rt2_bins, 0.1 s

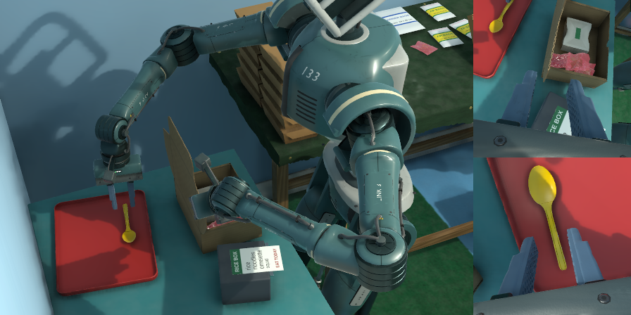R 545 -96 79, 2 12 -99, 100 -5 1, 32. L 366 150 251, 9 -71 -69, -99 -13 1, 33. Base. Camera 544 1316 1349, -15 -75 -64, -97 23 -4

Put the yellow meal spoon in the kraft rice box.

0 127 127 119 128 128 129 180 128 128 128 128 128 128 179 128 128 128
